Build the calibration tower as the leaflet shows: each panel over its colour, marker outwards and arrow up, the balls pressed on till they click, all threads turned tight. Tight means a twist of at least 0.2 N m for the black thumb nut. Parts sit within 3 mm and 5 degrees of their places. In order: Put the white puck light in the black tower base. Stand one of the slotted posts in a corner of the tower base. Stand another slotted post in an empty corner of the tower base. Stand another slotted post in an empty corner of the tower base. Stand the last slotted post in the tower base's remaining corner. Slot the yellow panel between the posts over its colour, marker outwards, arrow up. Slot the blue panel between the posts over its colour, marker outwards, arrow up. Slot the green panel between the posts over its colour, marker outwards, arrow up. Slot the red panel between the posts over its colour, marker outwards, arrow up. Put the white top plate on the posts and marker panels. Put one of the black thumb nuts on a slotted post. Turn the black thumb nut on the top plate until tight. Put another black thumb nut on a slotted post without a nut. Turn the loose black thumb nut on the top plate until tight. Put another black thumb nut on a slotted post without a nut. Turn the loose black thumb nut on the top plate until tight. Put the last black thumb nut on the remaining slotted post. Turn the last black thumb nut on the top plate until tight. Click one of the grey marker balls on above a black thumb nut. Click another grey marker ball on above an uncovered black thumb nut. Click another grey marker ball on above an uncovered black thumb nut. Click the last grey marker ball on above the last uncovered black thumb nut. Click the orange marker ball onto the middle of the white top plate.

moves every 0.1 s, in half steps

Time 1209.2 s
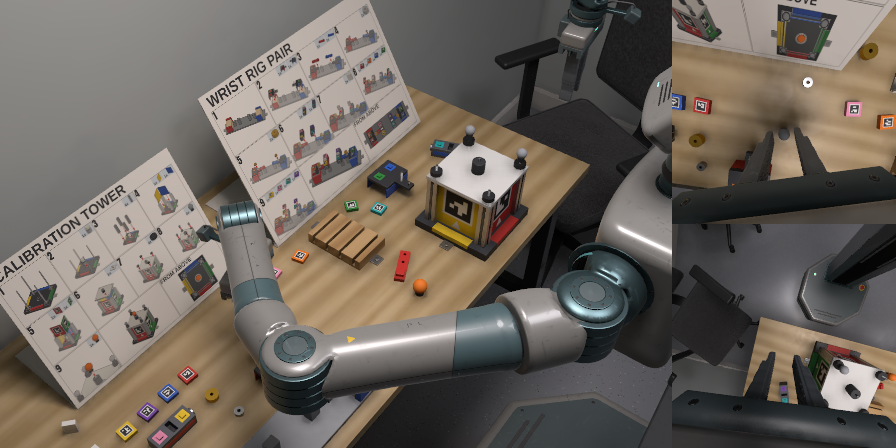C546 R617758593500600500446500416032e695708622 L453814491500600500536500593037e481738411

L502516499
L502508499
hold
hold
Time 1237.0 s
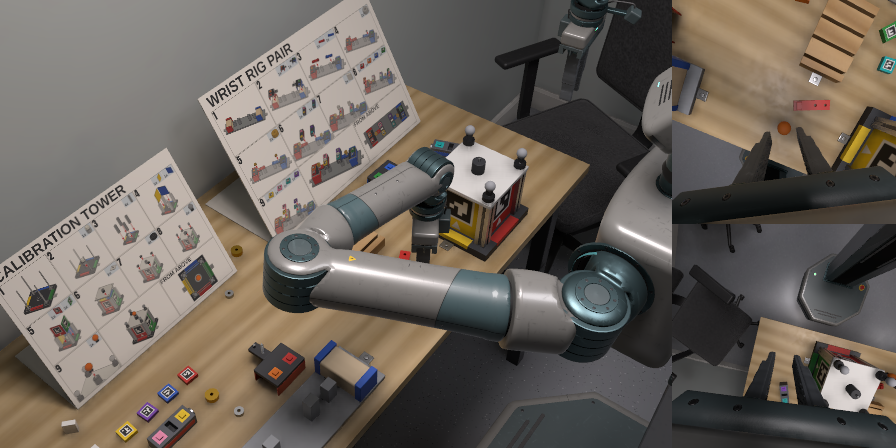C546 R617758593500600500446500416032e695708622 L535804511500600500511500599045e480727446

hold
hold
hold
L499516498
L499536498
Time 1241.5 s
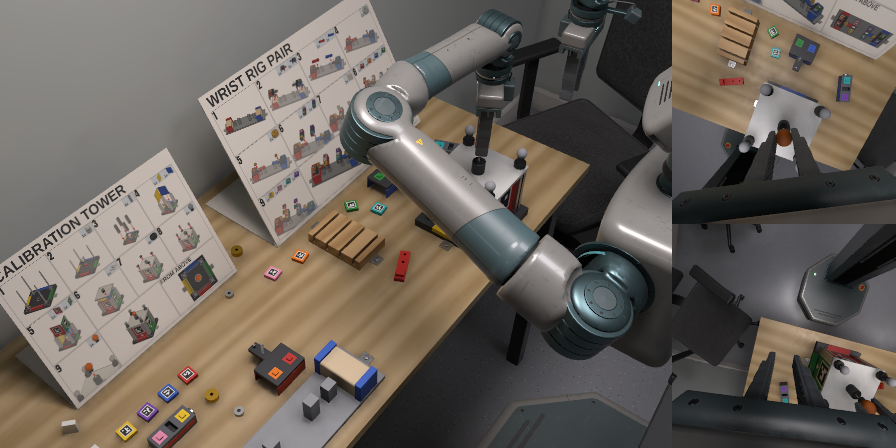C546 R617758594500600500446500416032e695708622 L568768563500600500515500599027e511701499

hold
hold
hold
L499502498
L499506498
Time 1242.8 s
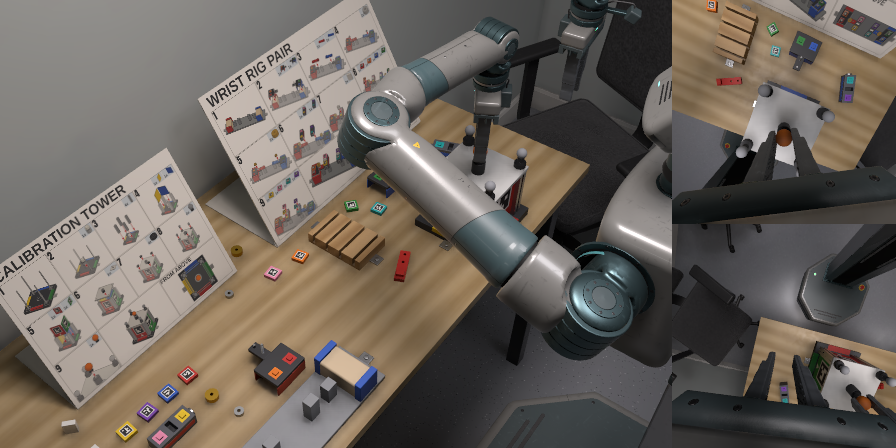C546 R617758594500600500446500416032e694708622 L567772563500600500515500599027e510704499

hold
hold
L499502498
L499508498
L499512496
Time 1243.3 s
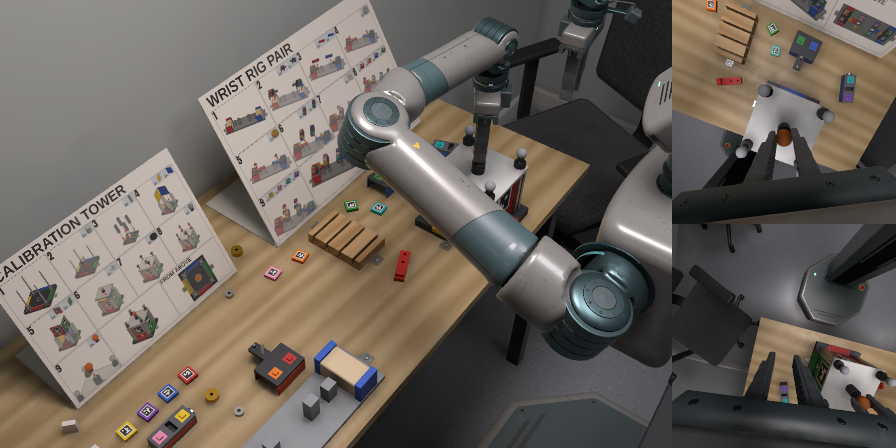C546 R617758593500600500446500416032e694708622 L567772563500600500515500599027e510704499

L499514496
L499518496
L499522496
hold
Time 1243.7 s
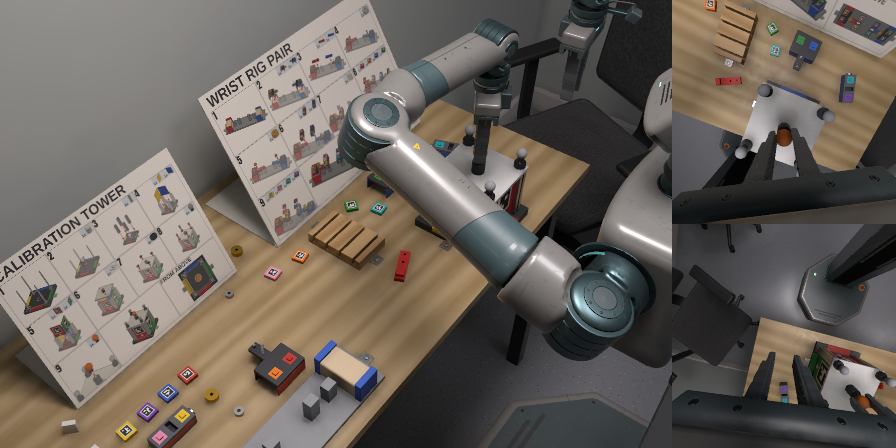C546 R617758593499600500446500416032e694708622 L567773563500600500515500599027e510705500

hold
L499510496
L499500496
L499494496
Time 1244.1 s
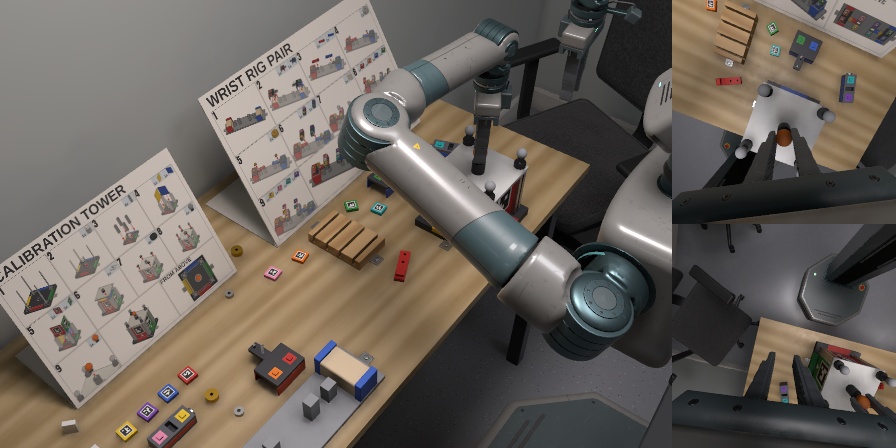C546 R617758594500600500446500416032e694708622 L567773563500600500515500599027e510705500

L499492496
hold
hold
hold
L499492498500500500513
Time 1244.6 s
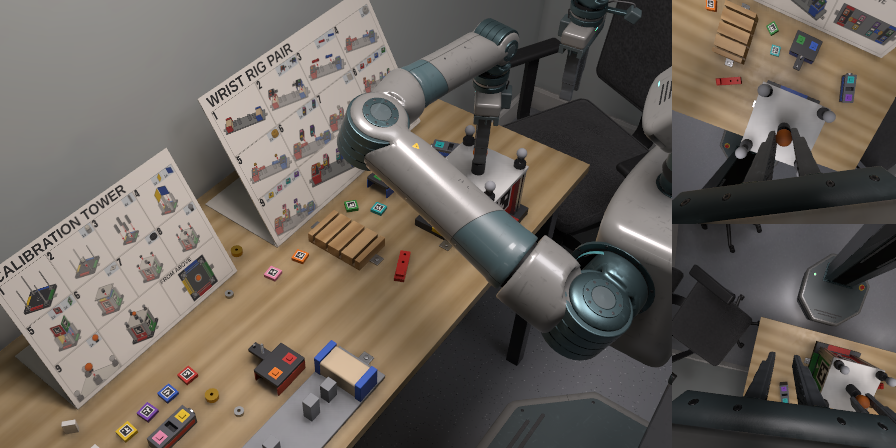C546 R617758594500600500446500416032e694708622 L567773563500600500515500599027e510705499

hold
hold
hold
hold
hold
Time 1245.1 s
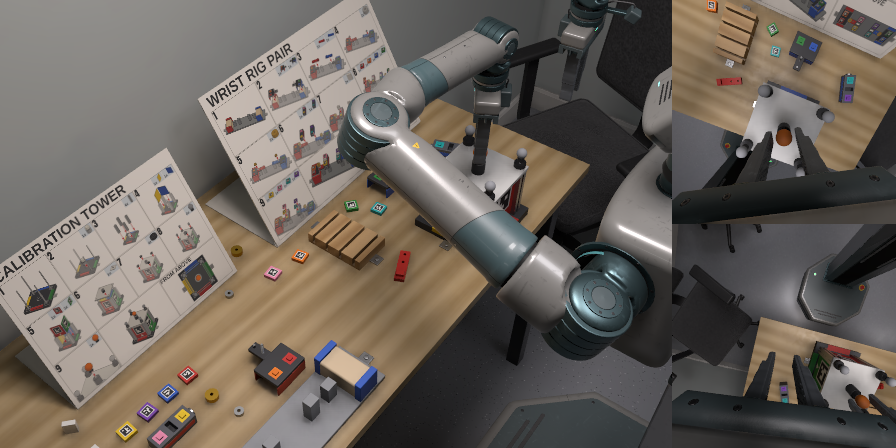C546 R617758594500600500446500416032e694708622 L567772563500600500515500599040e510704500

L500498496
hold
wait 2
L499474496
L494450491
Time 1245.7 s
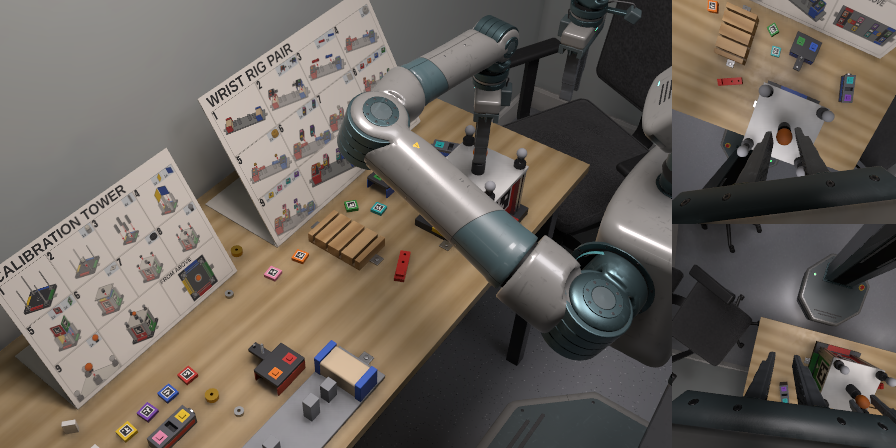C546 R617758594500600500446500416032e694708622 L567771563500600500515500599040e510704499

L477428475500502500500e492462469
L458426454500504500500e475464448
L442444426500506500500e455474425
L438466404500506500500e443488411
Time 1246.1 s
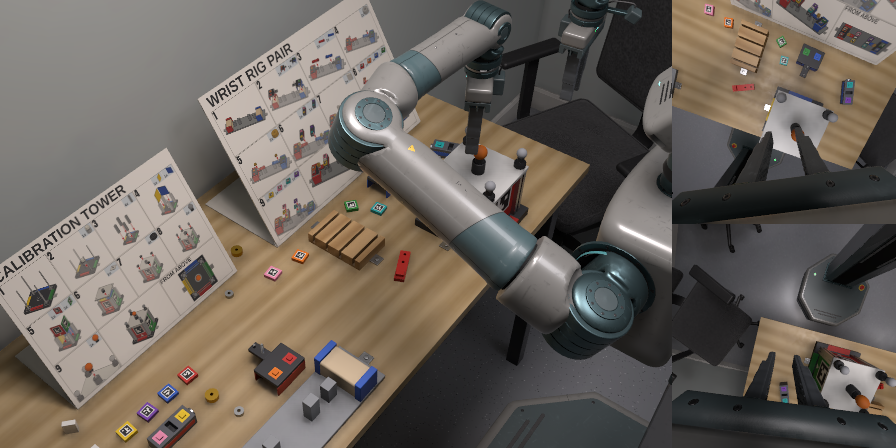C546 R617758593499600500446500416032e694708622 L560759555500600500518500598040e507698491

L444484387500506500500e439498402
L455492378500506500500e442502398
L466496372498506501500e446504399
L472496371498506501500e452502396
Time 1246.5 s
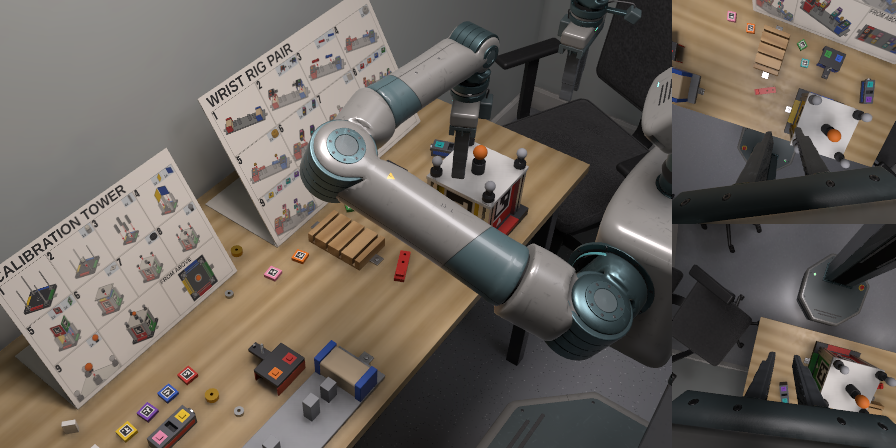C546 R617758593499600500446500416032e695708622 L552758535500600501521499598040e497697474

L476496370
L478496371497504499500
L481498378497506499500
L485498394
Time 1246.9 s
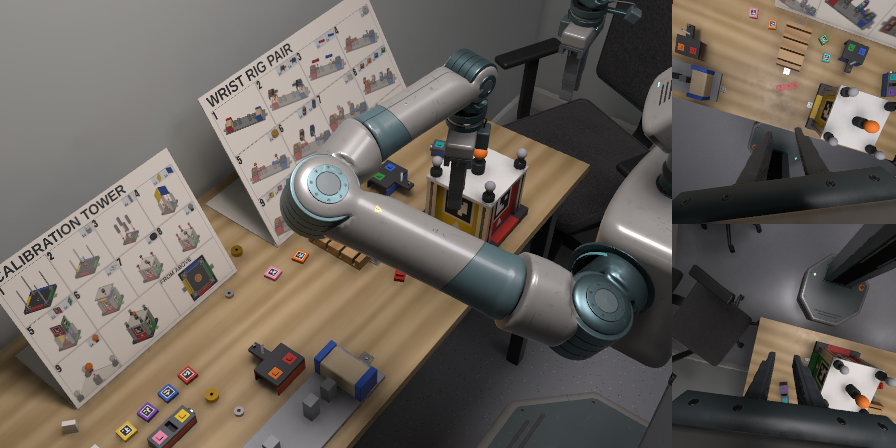C546 R617758593499600500446500416032e695708622 L549758516500600501523499597040e490698456

L490498426
hold
hold
L500500496
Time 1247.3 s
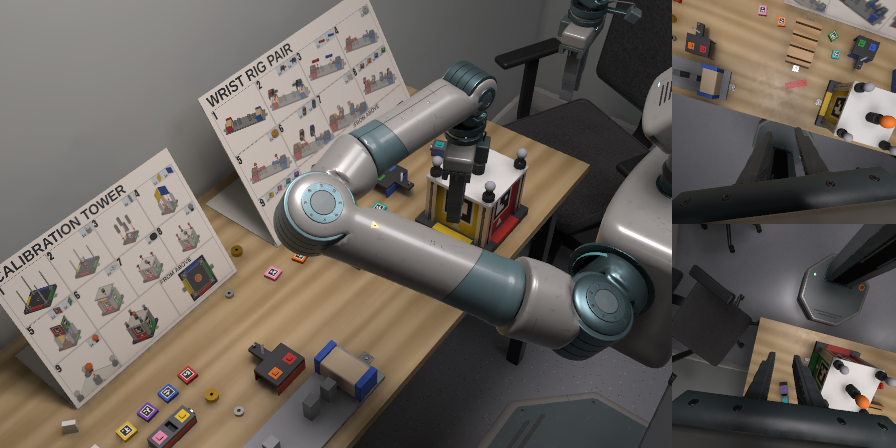C546 R617758593500600500446500416032e695708622 L547757508500600500525500597040e488699448

hold
hold
hold
hold
